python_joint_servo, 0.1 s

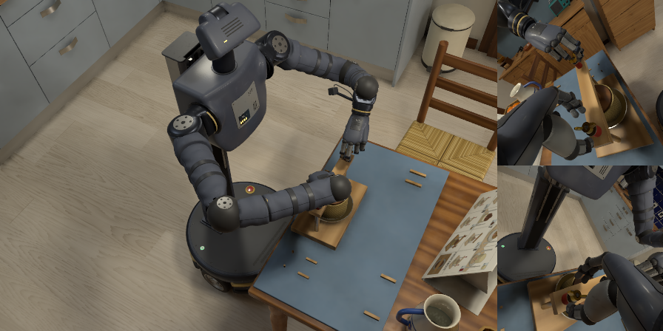R joints 98 36 -101 92 134 -81 -89, 448 -101 1002, -1 1 -100, -76 65 1, 43, tips 15 18 125, 24 75 125, 6 75 125, -10 40 66, -22 40 59. L joints 46 39 -33 119 81 -89 -16, 441 114 1002, 0 -1 -100, -25 97 -1, 43, tips 15 -18 124, 24 -75 126, 6 -76 126, -10 -40 66, -21 -40 59. Torso joints 693. Base. Camera 842 -858 2295, -40 46 -79, 81 57 -8
right.servo_j([1.710, 0.622, -1.761, 1.605, 2.345, -1.420, -1.557])
right.gripper.move(0.043)
right.move_thumb(0.015, 0.018, 0.125)
right.move_index(0.024, 0.075, 0.125)
right.move_middle(0.006, 0.075, 0.125)
right.move_ring(-0.010, 0.040, 0.066)
right.move_little(-0.022, 0.040, 0.059)
left.servo_j([0.805, 0.685, -0.583, 2.079, 1.409, -1.555, -0.275])
left.gripper.move(0.043)
left.move_thumb(0.015, -0.018, 0.124)
left.move_index(0.024, -0.075, 0.126)
left.move_middle(0.006, -0.076, 0.126)
left.move_ring(-0.010, -0.040, 0.066)
left.move_little(-0.021, -0.040, 0.059)
torso.move(0.693)
base.move(0.000, 0.000, 0.000)

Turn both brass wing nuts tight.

right.servo_j([1.740, 0.652, -1.787, 1.669, 2.349, -1.387, -1.547])
right.move_thumb(0.015, 0.017, 0.125)
right.move_middle(0.006, 0.076, 0.125)
right.move_little(-0.021, 0.039, 0.059)
left.servo_j([0.838, 0.655, -0.601, 2.031, 1.404, -1.568, -0.293])
left.move_ring(-0.010, -0.040, 0.065)
